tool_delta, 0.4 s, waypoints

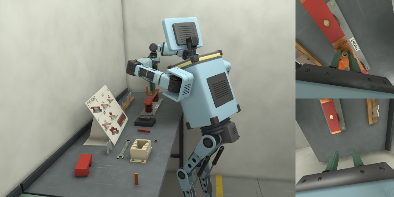R 35 476 2378, -1 100 0, -98 -1 22, 38. L 18 587 2154, 0 100 0, 55 0 -84, 26. Base. Camera 724, -1 29 96, 100 4 0

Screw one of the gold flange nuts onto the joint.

R500500500501500501500 L500499500500500391500 B500500500
